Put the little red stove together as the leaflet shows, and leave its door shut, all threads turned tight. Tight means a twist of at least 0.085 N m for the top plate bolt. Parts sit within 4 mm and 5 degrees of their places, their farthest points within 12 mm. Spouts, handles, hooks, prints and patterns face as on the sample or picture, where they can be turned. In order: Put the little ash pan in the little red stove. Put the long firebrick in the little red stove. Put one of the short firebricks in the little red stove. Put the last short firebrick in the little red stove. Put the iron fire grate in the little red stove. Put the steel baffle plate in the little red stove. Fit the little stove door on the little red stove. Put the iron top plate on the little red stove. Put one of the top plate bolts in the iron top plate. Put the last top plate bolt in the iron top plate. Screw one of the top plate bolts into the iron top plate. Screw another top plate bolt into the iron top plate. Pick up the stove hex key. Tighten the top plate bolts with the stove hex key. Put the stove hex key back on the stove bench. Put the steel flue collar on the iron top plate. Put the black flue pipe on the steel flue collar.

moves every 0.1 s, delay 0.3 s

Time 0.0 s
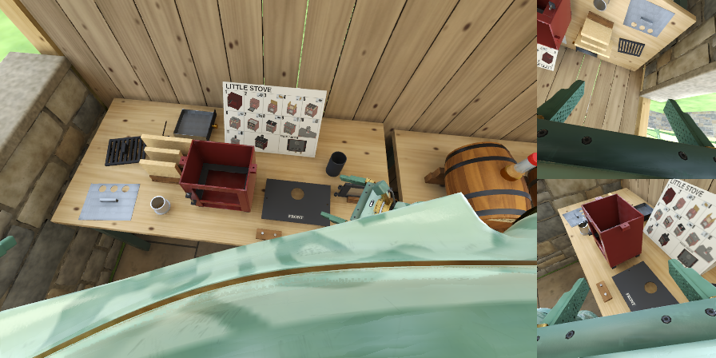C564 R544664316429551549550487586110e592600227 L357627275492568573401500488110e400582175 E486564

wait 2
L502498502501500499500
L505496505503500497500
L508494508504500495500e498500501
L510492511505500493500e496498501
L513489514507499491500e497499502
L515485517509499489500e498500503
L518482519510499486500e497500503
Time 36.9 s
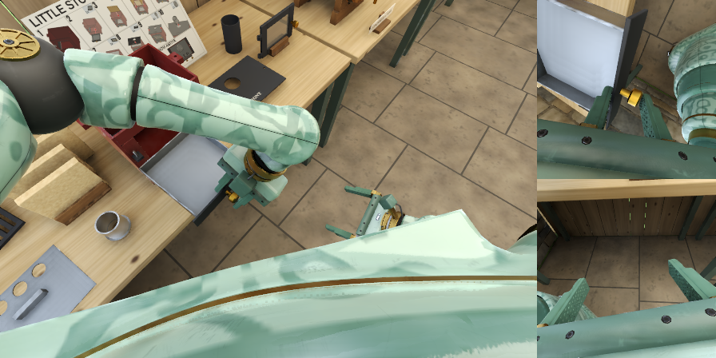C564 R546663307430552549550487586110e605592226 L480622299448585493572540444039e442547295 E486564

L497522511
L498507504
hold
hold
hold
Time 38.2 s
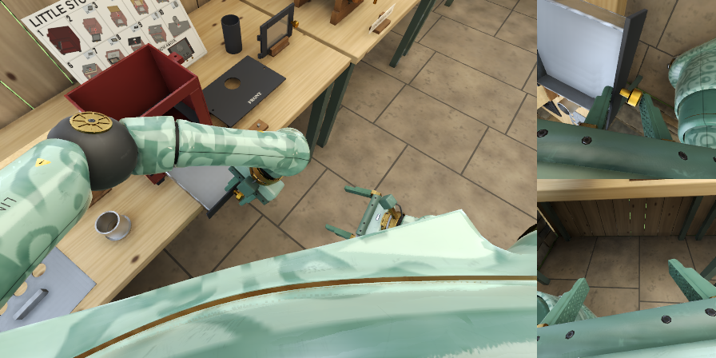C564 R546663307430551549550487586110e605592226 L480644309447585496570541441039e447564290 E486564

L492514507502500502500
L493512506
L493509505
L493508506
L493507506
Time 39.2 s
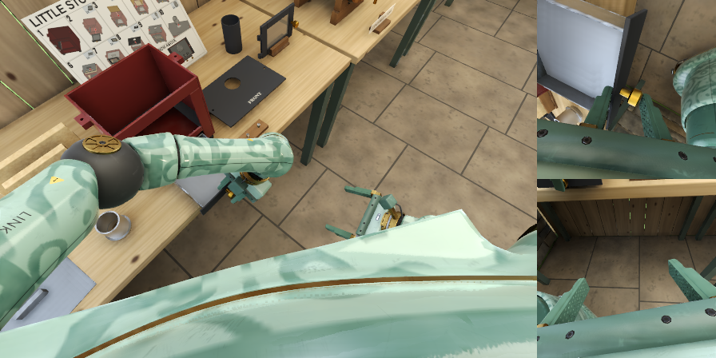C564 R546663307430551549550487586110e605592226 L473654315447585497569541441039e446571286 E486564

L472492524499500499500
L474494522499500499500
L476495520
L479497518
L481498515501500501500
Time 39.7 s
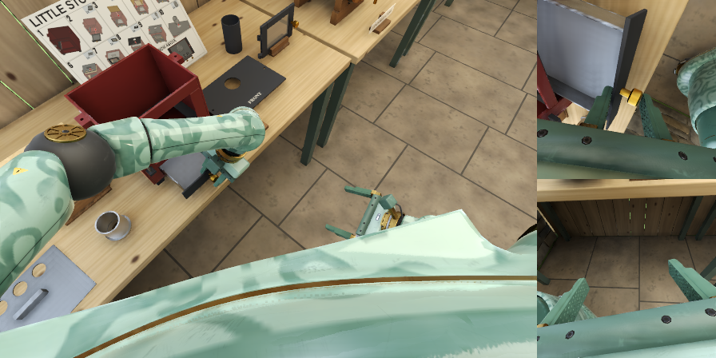C564 R546663307430551549550487586110e605592226 L460651326452588493571534438039e438568288 E486564

L489499509
hold
hold
hold
hold
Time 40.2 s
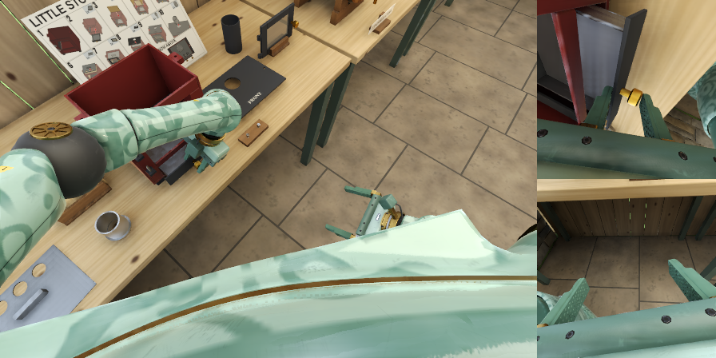C564 R546663307430552549550487586110e605592226 L449650334453588492571532438038e436568288 E486564

hold
L499500500500500500511
hold
hold
L501500500500500500500
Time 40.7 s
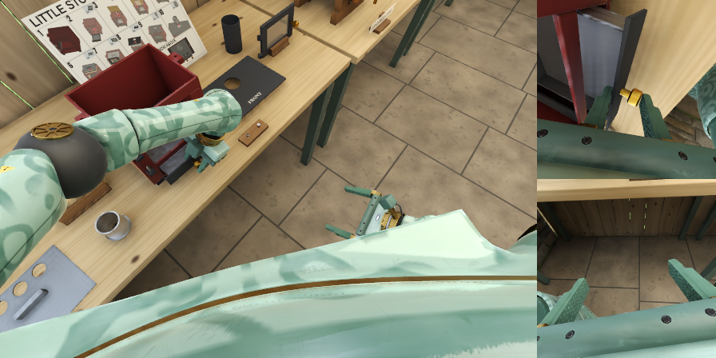C564 R546663307430552549550487586110e605592226 L450651335453588492571533438041e436568288 E486564

L504494500
L511484499501500499500
L517482494504501497500
L523491484508503494500
L523500479512505492500
L520508480513506490500
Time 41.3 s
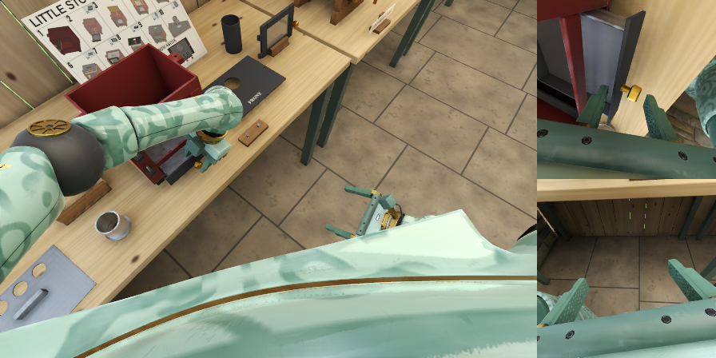C564 R546663307430551549550487586110e605592226 L452647335454588493572532438049e435566289 E486564

L513515486512505490500
L504521495510504491500e483510490
L497519502507504493500
L492510506504502497500
L490503508502501499500
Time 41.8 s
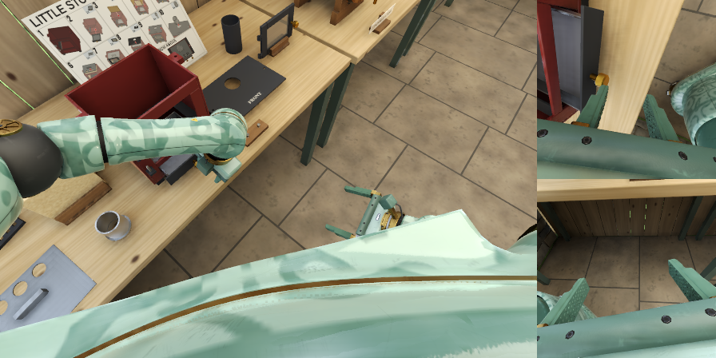C564 R546663308430551549550487586110e605592226 L462648326468593515571534439049e422566287 E486564

L490500509
L489500509
L489500509
L489499509
L489499509
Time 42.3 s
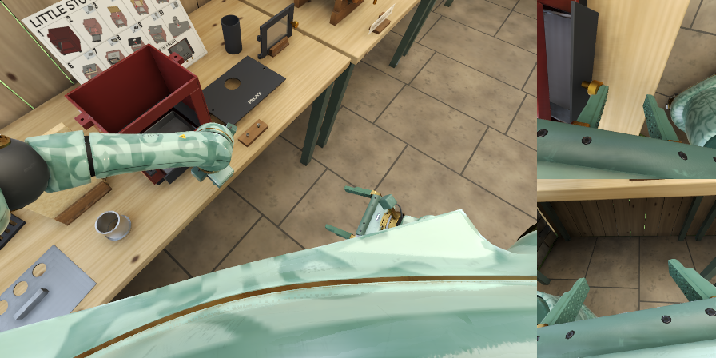C564 R546664308430551549550487586110e605592226 L459654329475594523571534439049e417568284 E486564

L492499507
L496500504
hold
L499500500
hold
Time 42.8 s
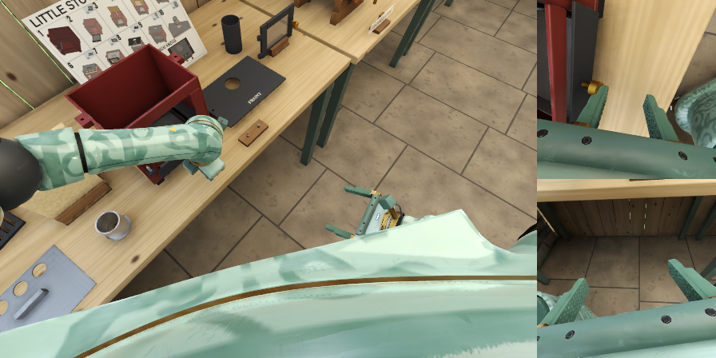C564 R546663308430551549550487586110e605592226 L454654334474594523571534439049e416567284 E486564

hold
L508491492
L518481484
L523476480
L521478481
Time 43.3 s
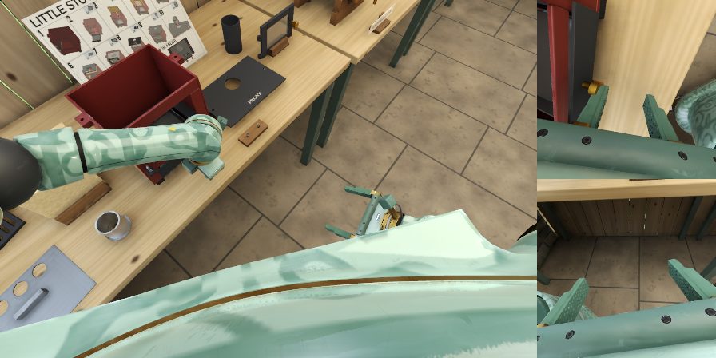C564 R546663308430551549550487586110e605592226 L453654334474594523571534439049e416567284 E486564

L513487489
hold
hold
hold
L501499499
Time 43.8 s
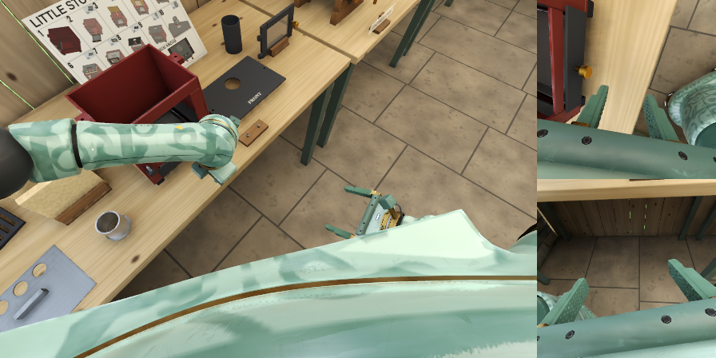C564 R546664308430551549550487586110e605592226 L463644326474594523571535439049e416563286 E486564

hold
R501495503499496497500 L498491498500500499494
R503487509496489492500 L494476496500501498500
R505479515494482488500 L490463495501503496500e474474499
R507474518494478485500 L488456493501503495500
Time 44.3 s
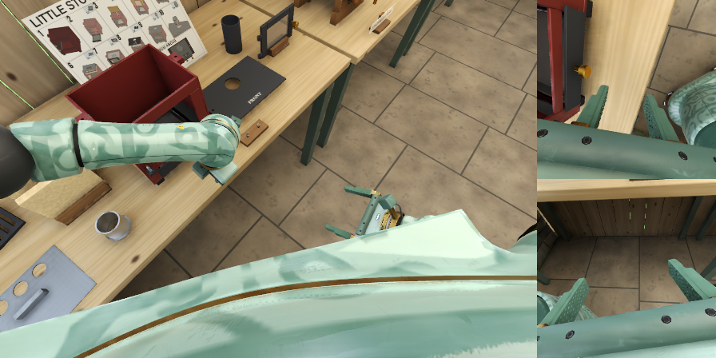C564 R546663308430551549550487586110e605592226 L463644326474594523571534439049e416563286 E486564

R509472520495476482500 L484452492501503495500
R511471520496476481500 L481451492501504495500
R512470521497476481500 L477454493501504494500
R513470523499476481500 L473455494501505493500
R513470523501476481500 L469459495501505493500
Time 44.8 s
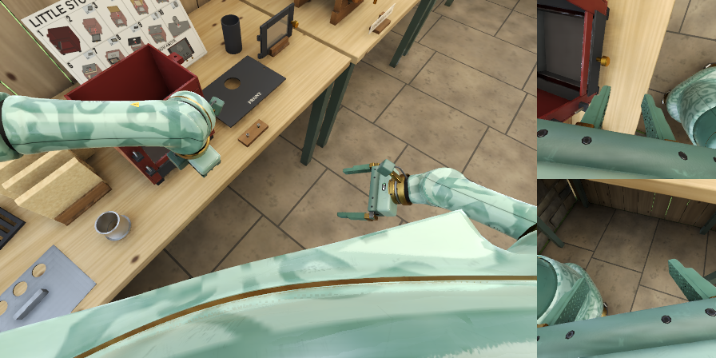C564 R549652316432570521517487598110e623576254 L458624322482595526571530436043e402550284 E486564

R513469524503476481500 L465463496501505493500
R513469525505476482500 L461468497501505492500
R512470525506476483500 L458474499501505491500
R512469526507476483500 L454480501501506491500
R511468527509476483500 L452488503501506492500
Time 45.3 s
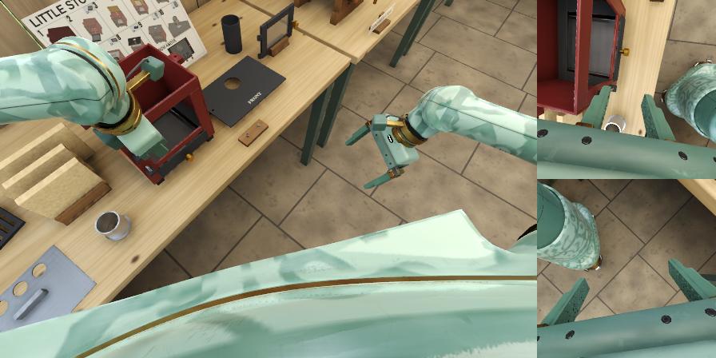C564 R556636329458591496469490595110e623567276 L442601320496596529568524431043e382538269 E486564

R511468528511476484500 L451496505500506491500
R512469529512476486500 L452504507500506491500
R511469529513476487500 L453511509501506492500
R510468529514476488500 L455517511501506492500
R509467530515477489500e497498506 L458522512500506492500
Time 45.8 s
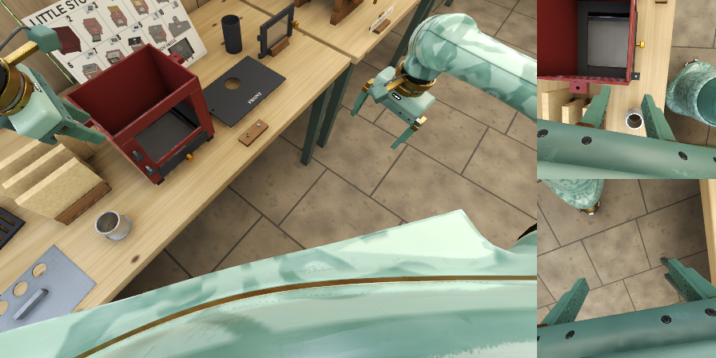C564 R562619343490599499429493570110e617564290 L418593321515594530563513424043e368537245 E486564

R509467531516477491500 L461526513500506492500
R507469529516478493500 L466529513500505493500
R506472526515480494500 L472528513500504494500
R505480518511486496500 L482521509500503496500
R503491508505493499500 L493509504
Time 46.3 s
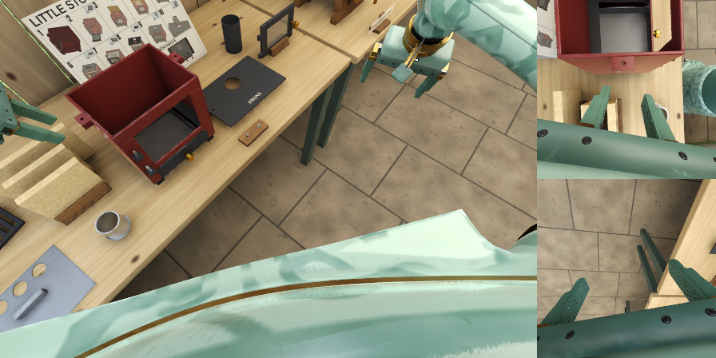C564 R567601359506597525405497531110e615562294 L394603327533590527556504417043e367543241 E486564

R501498501
L501500499
hold
L500500500 B501500501
B504500504
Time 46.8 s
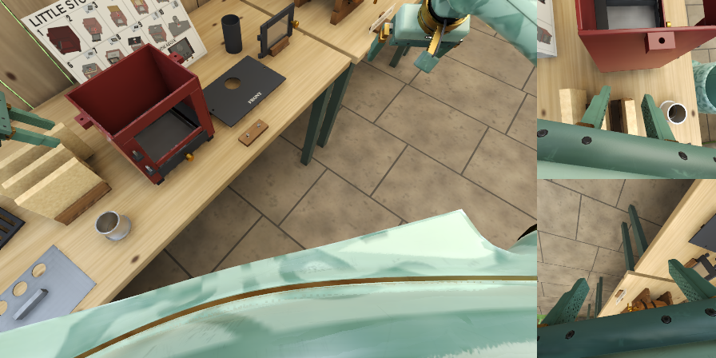C564 R569593367503591541400500509110e616560293 L385611331541588525553500415043e370548246 E486564

B508500509
B512500514
B516499519
B520499523
B522499526
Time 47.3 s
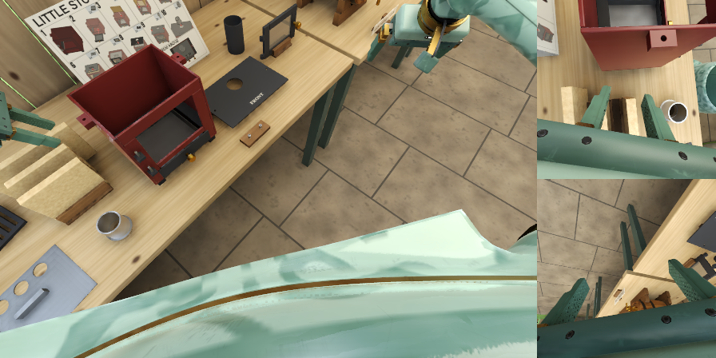C564 R569593367503591541400499509110e616560294 L385611331540588525553500415043e369548247 E486564

B525500528
B527500531
B527500532
B527499532
B527499531
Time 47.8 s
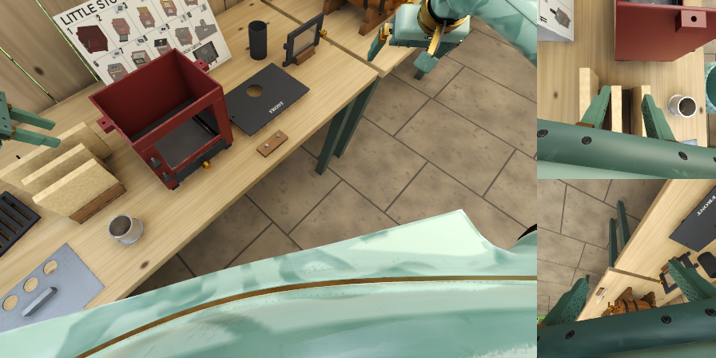C564 R569593367503591541400499509110e616560293 L385611331540588525553500415043e369548246 E486564

B526500530
B525500528
B522500525
B519499523
B516499519
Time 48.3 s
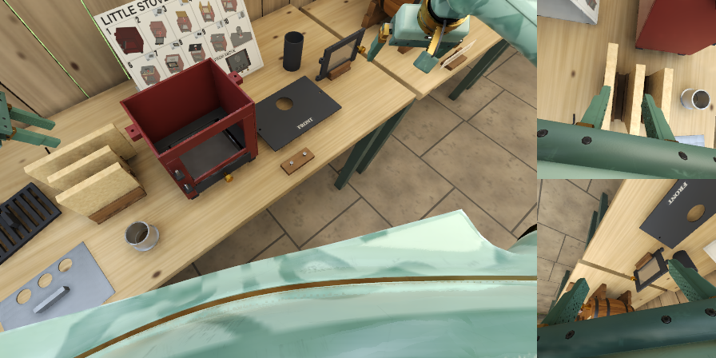C564 R569593367503591541400499509110e616560293 L385611331540588525553500415043e369548246 E486564

B512500514
B508500509
hold
hold
hold
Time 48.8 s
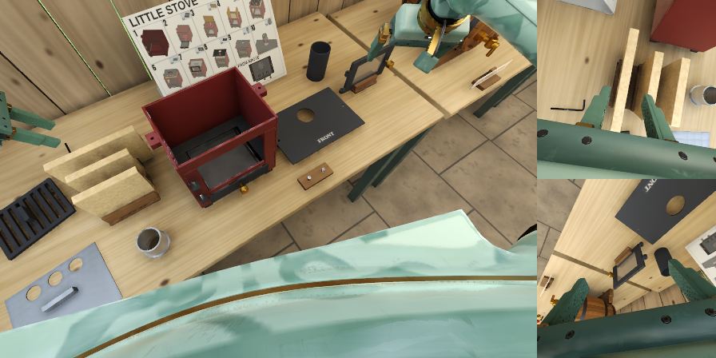C564 R569593367504591541400500509110e616560293 L385611331540588525553500415043e369548246 E486564

hold
hold
hold
hold
L505512502
